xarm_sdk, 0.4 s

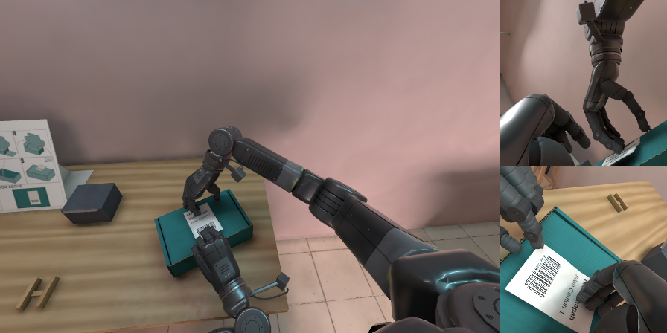R 482 -41 91, 2 -9 -100, -16 98 -9, 41, tips 15 19 124, 22 76 126, 4 75 126, -12 75 121, -28 77 109. L 373 -28 107, 85 21 -47, -46 -11 -88, 13, tips 15 -25 125, 15 -63 125, 7 -44 74, -10 -40 66, -22 -39 60. Base. Camera 76 -30 611, 69 -25 -68, -34 -94 0
right.set_servo_cartesian([482.5, -41.2, 90.5, -174.9, 0.4, -170.5])
right.set_gripper_position(367)
right.move_thumb(14.7, 19.2, 124.2)
right.move_index(21.5, 76.2, 125.9)
right.move_middle(3.5, 75.2, 125.6)
right.move_ring(-12.5, 75.2, 121.5)
right.move_little(-27.8, 77.0, 109.4)
left.set_servo_cartesian([372.8, -28.3, 107.0, -118.3, 0.1, -76.0])
left.set_gripper_position(119)
left.move_thumb(14.5, -24.6, 125.2)
left.move_index(15.5, -62.6, 125.3)
left.move_middle(6.6, -43.5, 74.0)
left.move_ring(-10.1, -40.3, 65.7)
left.move_little(-21.6, -38.9, 59.6)
base.move(0.0, 0.0, 0.0)

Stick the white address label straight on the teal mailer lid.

right.set_servo_cartesian([481.5, -42.1, 82.6, -174.0, 0.1, -170.6])
right.set_gripper_position(400)
right.move_thumb(14.6, 19.3, 124.2)
right.move_index(20.1, 79.1, 125.6)
right.move_middle(3.7, 79.5, 127.3)
right.move_ring(-12.5, 75.0, 121.4)
right.move_little(-27.7, 77.3, 109.3)
left.set_servo_cartesian([382.5, 47.0, 138.5, -128.7, 2.0, -85.5])
left.set_gripper_position(65)
left.move_thumb(15.2, -31.0, 124.3)
left.move_index(14.9, -62.8, 124.6)
left.move_middle(6.6, -43.6, 74.1)
left.move_ring(-10.2, -40.4, 65.3)
left.move_little(-21.2, -39.4, 59.2)
base.move(0.1, 0.1, 0.0)
